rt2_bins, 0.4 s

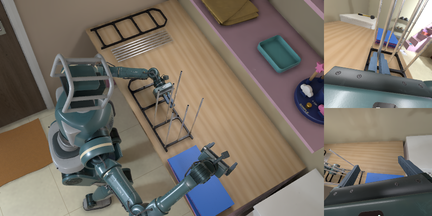R 513 -413 446, 74 36 -57, 44 -90 0, 110. L 495 44 98, 19 -96 -18, -98 -20 1, 7. Base. Camera 8 -785 1728, 23 44 -87, 94 -32 8

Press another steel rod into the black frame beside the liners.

0 128 128 128 128 128 128 0 127 126 128 127 127 127 255 128 128 128
